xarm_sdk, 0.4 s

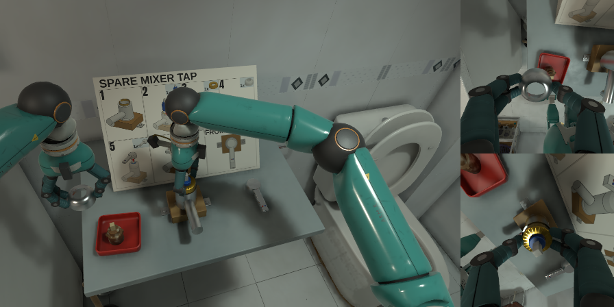R 559 31 950, 1 -1 -100, 87 -48 1, 39, tips 0 -29 145, 12 26 146, -12 26 146. L 535 254 1008, 0 0 -100, -2 -100 0, 45, tips 0 30 145, 12 -32 146, -12 -32 146. Camera 77 139 1583, 63 -28 -73, -32 -94 9
right.set_servo_cartesian([559.4, 30.8, 950.3, 179.4, 0.0, 61.1])
right.set_gripper_position(260)
right.move_thumb(0.0, -29.3, 144.9)
right.move_index(11.5, 26.2, 145.9)
right.move_middle(-11.5, 26.4, 146.4)
left.set_servo_cartesian([534.6, 253.8, 1008.1, -179.8, -0.2, -1.3])
left.set_gripper_position(304)
left.move_thumb(0.0, 30.3, 144.8)
left.move_index(11.5, -31.8, 146.2)
left.move_middle(-11.5, -31.8, 146.3)

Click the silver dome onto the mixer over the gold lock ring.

right.set_servo_cartesian([559.8, 28.6, 951.1, 179.7, -0.7, 11.1])
right.set_gripper_position(158)
right.move_thumb(0.0, -16.5, 141.9)
right.move_index(11.5, 16.1, 143.9)
right.move_middle(-11.5, 16.2, 144.4)
left.set_servo_cartesian([534.3, 253.3, 1008.1, -179.7, -0.2, -1.3])
left.set_gripper_position(205)
left.move_thumb(0.0, -2.8, 131.8)
left.move_index(11.5, -2.9, 137.2)
left.move_middle(-11.5, -1.9, 136.4)
